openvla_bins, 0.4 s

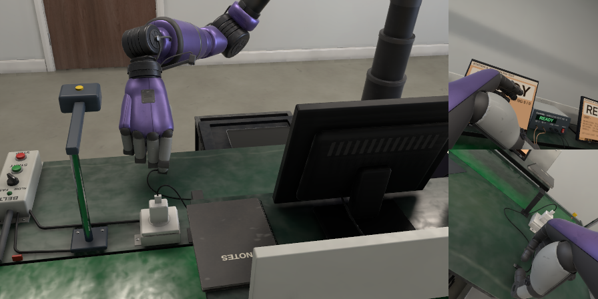R -176 43 1283, -3 83 56, 17 56 -81, 9, tips 29 57 196, 31 107 198, 10 76 130, -18 71 116, -37 68 105. L 831 -173 1134, -77 60 -24, -39 -14 91, 168, tips 26 18 216, 37 -182 218, 7 -183 219, -22 -184 213, -49 -181 180. Camera 780, 3 -83 -56

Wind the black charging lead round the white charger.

131 134 132 128 128 128 13 128 128 128 129 128 128 128 128 128 128 128 128 128 128 128 128 128 128 128 128 128 255 128 128 128 128 128 128 128 128 128 128 128 128 128 128 128
